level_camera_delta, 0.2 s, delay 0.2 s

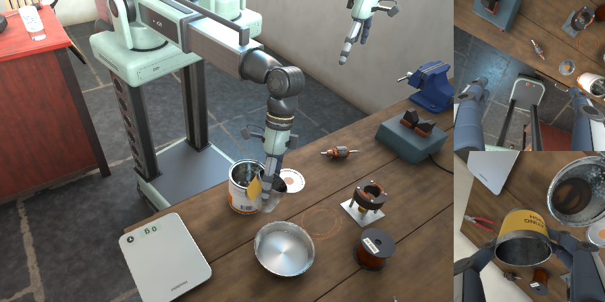R 106 598 504, -8 94 -32, 26 33 91, 71, tips 0 -54 145, 12 34 147, -12 34 147. L 349 423 845, 0 100 0, -55 0 -84, 126, tips 0 75 145, 12 -74 147, -12 -74 147. Camera 776, 1 70 72, 100 -1 0

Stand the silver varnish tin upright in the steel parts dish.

R517515471512506464485t500536496i500474493m500475493 L500500500
